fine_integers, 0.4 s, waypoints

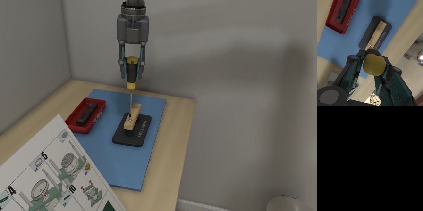R 715 -350 1063, 1 1 -100, -85 -53 -1, 31. Base. Camera 346 209 1360, 38 -76 -53, -88 -48 7
71543,-35005,106292,-27349,15181,-29,3117,0,0,0

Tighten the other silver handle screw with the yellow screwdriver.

71525,-35534,106290,-31281,1746,-141,2164,1,1,1
